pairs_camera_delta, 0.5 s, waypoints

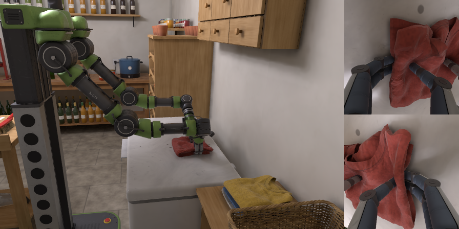R 132 195 1326, 2 80 61, 18 59 -78, 3, tips 0 -12 146, 12 8 147, -12 7 147. L 109 149 1457, 6 100 2, 14 1 -99, 31, tips 0 24 146, 12 -23 146, -12 -24 146. Base. Camera 1484, 1 -95 -32

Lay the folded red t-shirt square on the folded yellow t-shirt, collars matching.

R: position x=+0 y=+1 z=+0 grip=-3 thumb thumb_x=+0 thumb_y=+30 thumb_z=-18 index index_x=+0 index_y=-23 index_z=-12 middle middle_x=+0 middle_y=-24 middle_z=-14 | L: position x=+1 y=+6 z=-6 rotation rx=-8.4 ry=+0.4 rz=-1.1 grip=-17 thumb thumb_x=+0 thumb_y=-9 thumb_z=+0 index index_x=+0 index_y=+8 index_z=+1 middle middle_x=+0 middle_y=+9 middle_z=+1 | base forward=+0 left=+0 turn_left=+0.0
